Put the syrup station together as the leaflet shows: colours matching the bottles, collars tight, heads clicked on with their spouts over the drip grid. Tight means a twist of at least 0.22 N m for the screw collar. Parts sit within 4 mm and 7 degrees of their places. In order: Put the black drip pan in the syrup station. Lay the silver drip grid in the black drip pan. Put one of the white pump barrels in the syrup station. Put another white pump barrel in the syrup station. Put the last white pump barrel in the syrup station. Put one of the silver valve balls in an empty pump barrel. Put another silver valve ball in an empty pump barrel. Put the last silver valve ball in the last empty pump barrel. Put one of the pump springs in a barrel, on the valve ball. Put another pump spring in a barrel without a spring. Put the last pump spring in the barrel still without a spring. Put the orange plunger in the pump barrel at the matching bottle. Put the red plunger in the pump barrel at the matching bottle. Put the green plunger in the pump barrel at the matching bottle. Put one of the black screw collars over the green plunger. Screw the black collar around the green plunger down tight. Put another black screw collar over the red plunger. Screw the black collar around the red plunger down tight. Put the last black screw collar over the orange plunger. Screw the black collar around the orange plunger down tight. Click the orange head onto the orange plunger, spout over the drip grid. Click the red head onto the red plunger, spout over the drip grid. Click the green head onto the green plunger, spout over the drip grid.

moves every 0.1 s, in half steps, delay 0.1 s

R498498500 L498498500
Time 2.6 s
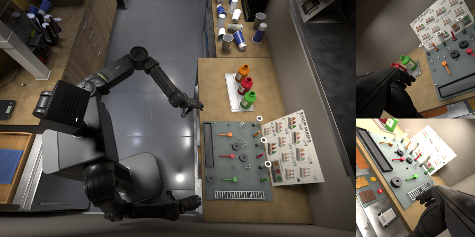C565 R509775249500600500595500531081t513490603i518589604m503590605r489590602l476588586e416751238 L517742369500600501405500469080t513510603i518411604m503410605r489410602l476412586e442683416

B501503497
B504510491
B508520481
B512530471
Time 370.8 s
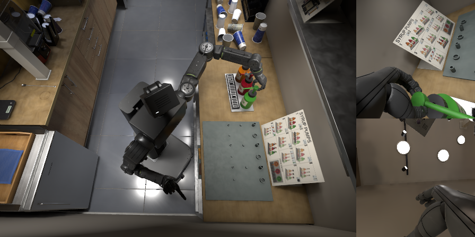C565 R496723256555443439455418535081t513490603i518589604m503590605r489590602l476588586e417793300 L622757420496600501420496560024t513481605i520445605m506443605r491464547l482465542e536716459

hold
hold
L496496499t501483496i499508498m500508497
L498494500t500494499i500503499m500503499
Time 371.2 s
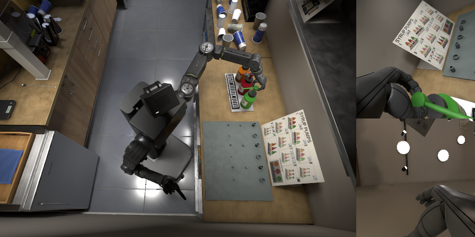C565 R496723256555443439455418535081t513490603i518589604m503590605r489590602l476588586e417793300 L622757420496600501420496560024t512481605i519445605m506443605r491464547l482465542e536716459

Lt500501500i500499500m500499500
Lt500501500i500498500m500499500
Lt500501500i499498500m500498500
Lt500502500i500498500m500498500
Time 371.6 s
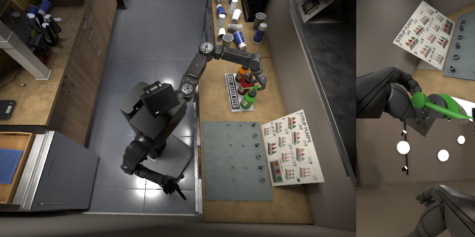C565 R496723256555443439455418535081t513490603i518589604m503590605r489590602l476588586e417793300 L622757420496600501420496560029t512484605i520443605m506441605r491464547l482465542e536716459

Lt500505500i500494500m500494500r500501501l500501501
L496494499t500508500i500489500m500490500l501502502
L496480499i500489500r500502505l500501503
L490460498i500493500r500501503l500501503
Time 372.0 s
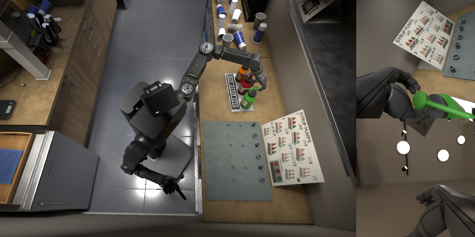C565 R496723256555443439455418535081t513490603i518589604m503590605r489590602l476588586e417793300 L622756420496600501420496560042t512489605i520435605m506434606r492465548l482466544e536716459

L467440491t500501500r500501506l500501505
L436430482m499499500
L405436475
L386450471r500500502l500500501
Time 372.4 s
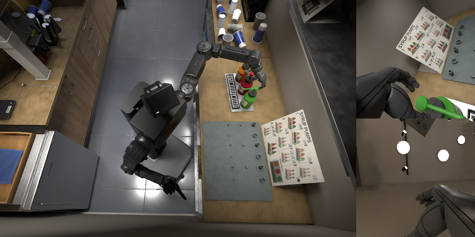C565 R496723256555443439455418535081t513490603i518589604m503590605r489590602l476588586e417793300 L616747418497600501420496560048t512491605i520430605m505430605r492466554l482467549e533715460

L377462471l500500501e419496523
L382472470500502502500
L403480475
L429490480
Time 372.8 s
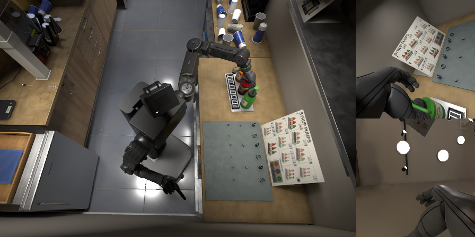C565 R495723256555443439455418535081t513490603i518589604m503590605r489590602l476588586e417793300 L596740413497600502420497560048t512491605i520430605m505430605r492466556l482467550e520714464

L457496489
hold
hold
hold
